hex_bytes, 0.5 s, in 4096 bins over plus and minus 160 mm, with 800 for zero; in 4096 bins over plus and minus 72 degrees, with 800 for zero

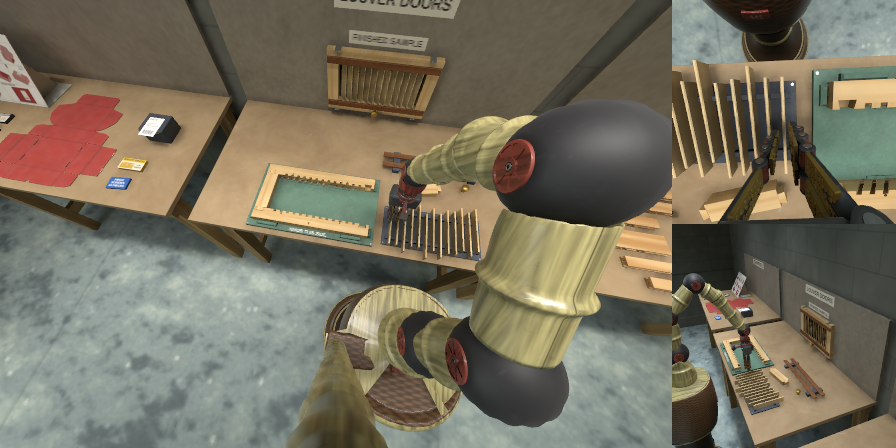R 221 772 372, 0 100 0, -98 0 18, 15. Base. Head 11 66. Camera 847, 0 91 41, 100 0 0

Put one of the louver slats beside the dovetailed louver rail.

7FE803976803805800FF7800800800800800
